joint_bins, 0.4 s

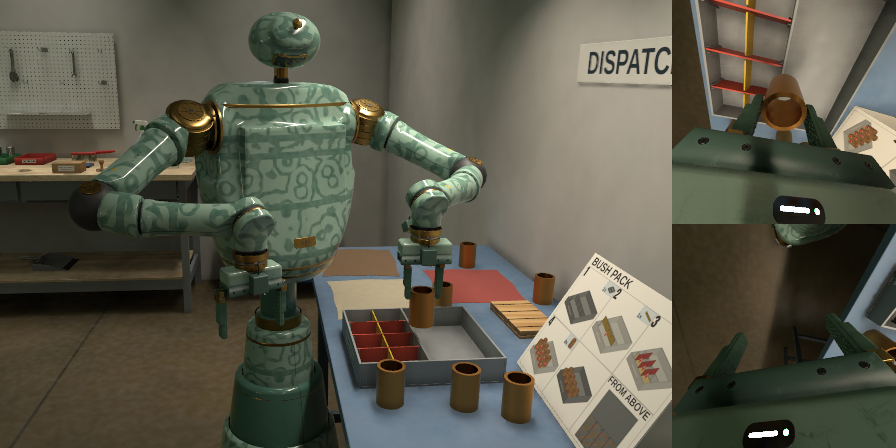R joints 53 55 -72 120 97 -106 96, 352 -238 156, 0 0 -100, 0 100 0, 110. L joints 64 37 -80 106 101 -109 75, 406 150 165, 0 0 -100, 46 89 0, 56. Torso joints 480. Base. Camera 1352 -695 634, -81 53 -24, 54 84 1

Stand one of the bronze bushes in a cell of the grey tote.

128 128 128 128 128 128 128 255 126 111 120 127 120 129 145 106 128 128 128 128
